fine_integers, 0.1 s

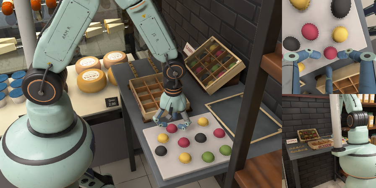R 367 -79 24, 0 0 -100, -51 86 0, 46, tips 0 -31 132, 27 15 133, -27 15 133. Base. Camera 106 -757 732, 17 77 -61, 96 -27 -7
36679,-7872,2368,-8353,30275,-70,4554,0,-3085,13223,2672,1498,13254,-2679,1523,13276,0,0,0

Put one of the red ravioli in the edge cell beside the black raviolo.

36351,-8122,468,-8360,30276,-76,3725,0,-2785,13223,2272,1298,13254,-2179,1323,13276,-18,13,0
